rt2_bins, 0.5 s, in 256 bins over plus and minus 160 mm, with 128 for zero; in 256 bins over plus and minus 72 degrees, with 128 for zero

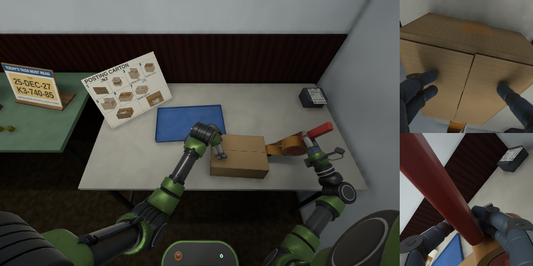R 540 -439 253, 98 -2 -17, -14 -68 -72, 18, tips 0 -16 145, 12 15 146, -12 24 148. L 561 -104 124, -3 -42 -90, 100 5 -5, 82, tips 0 51 145, 12 -48 146, -12 -48 147. Base. Head 0 55. Camera 102 -2 900, 57 0 -82, 0 -100 0

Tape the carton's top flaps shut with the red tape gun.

0 130 156 147 106 130 128 248 128 128 128 128 128 128 128 126 126 128 128 128 128 128 128 85 128 126 128 128 128 128 128 128 128 128 128 128 128 128
